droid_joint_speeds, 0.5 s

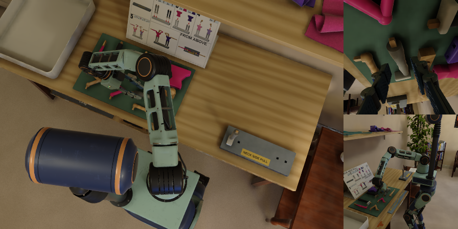R joints -26 74 50 85 113 -94 -3, 357 291 60, 10 -64 -76, 98 17 -1, 40. Torso joints 379. Base. Camera -46 -51 1481, 25 11 -96, 40 -92 0

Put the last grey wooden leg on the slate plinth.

[0.02, 0.06, -0.05, 0.02, -0.05, 0.07, 0.02, 0.99, 0.000, 0.000, 0.000, 0.000]
